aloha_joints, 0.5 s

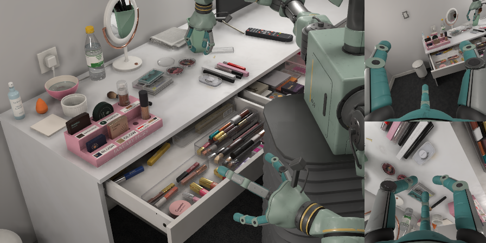R joints 90 92 -75 101 128 -124 -11, 354 -607 158, 8 -12 -99, 47 88 -6, 37, tips 0 -27 147, 23 13 147, -23 14 147. L joints 0 33 50 140 -97 94 -125, 343 266 259, 61 -79 -7, -76 -61 22, 142, tips 0 82 147, 71 -41 147, -71 -41 147. Torso joints 257. Base. Camera 482 1070 953, -2 -83 -55, -100 7 -6
[0.003, 0.574, 0.871, 2.436, -1.697, 1.642, -2.186, 1.00, 0.000, 0.082, 0.147, 0.071, -0.041, 0.147, -0.071, -0.041, 0.147, 1.568, 1.612, -1.317, 1.761, 2.240, -2.170, -0.195, 0.26, 0.000, -0.027, 0.147, 0.023, 0.013, 0.147, -0.023, 0.014, 0.147, 0.257, 0.000, 0.000, 0.000]

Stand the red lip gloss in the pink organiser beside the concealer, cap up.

[0.003, 0.574, 0.870, 2.435, -1.698, 1.642, -2.187, 1.00, 0.000, 0.082, 0.147, 0.071, -0.041, 0.147, -0.071, -0.041, 0.147, 1.458, 1.757, -1.447, 1.412, 2.121, -1.915, -0.566, 0.27, 0.000, -0.026, 0.146, 0.023, 0.013, 0.147, -0.023, 0.014, 0.147, 0.257, 0.000, 0.000, 0.000]
